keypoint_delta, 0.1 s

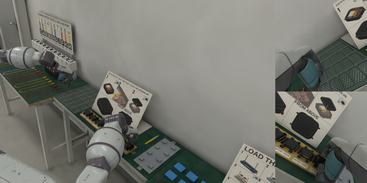R 14 845 885, 2 100 -3, 72 1 69, 14, tips 24 33 133, 26 82 135, 9 54 85. L -466 751 1380, 0 100 0, -71 0 -71, 0, tips 30 -54 100, 26 -60 154, 8 -54 93. Base. Camera 868, 4 49 87, 100 -8 0

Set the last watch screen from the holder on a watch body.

R500503500503500503497500497m500500500 L500500500500500500500500500t500500500i501500500m500500500 B500500500
